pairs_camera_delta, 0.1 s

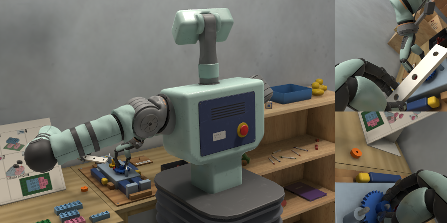R -184 220 1755, -4 96 28, -94 -13 31, 12, tips 13 27 104, 20 53 105, 6 50 105. L -310 171 1627, 22 77 59, -44 62 -65, 17, tips 13 -25 104, 19 -54 105, 5 -54 105. Base. Camera 754, -2 -96 -27

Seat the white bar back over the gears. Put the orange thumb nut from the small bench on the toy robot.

R: position x=+0 y=+0 z=+0 rotation rx=+0.0 ry=+0.7 rz=+0.1 grip=+1 thumb thumb_x=+0 thumb_y=-1 thumb_z=+0 index index_x=-1 index_y=+2 index_z=+0 middle middle_x=+0 middle_y=+2 middle_z=+0 | L: position x=+0 y=+0 z=+0 rotation rx=+0.1 ry=+0.0 rz=+0.0 grip=-15 thumb thumb_x=+1 thumb_y=-18 thumb_z=-6 index index_x=-1 index_y=+9 index_z=-3 middle middle_x=+0 middle_y=+9 middle_z=-3 | base forward=+0 left=+0 turn_left=+0.0
